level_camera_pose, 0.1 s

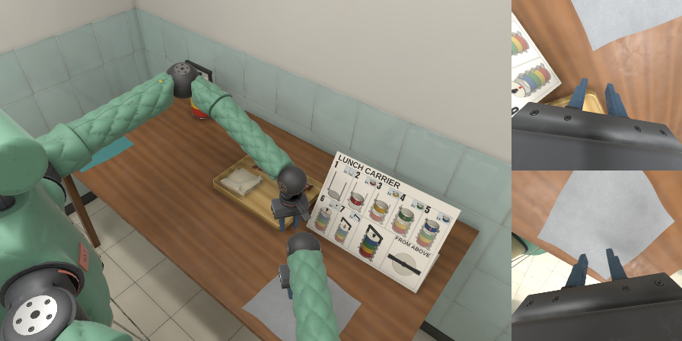R 115 1037 611, 0 100 0, 99 -1 15, 35. L 102 1034 853, 0 100 0, -97 0 -24, 33. Base. Camera 1931, 0 68 74, 100 1 0
R529759403500600500599499515035 L525758463500600500403500476033 B500500500

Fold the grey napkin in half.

R527760400500600500600500504035 L528759460500600500401500488033
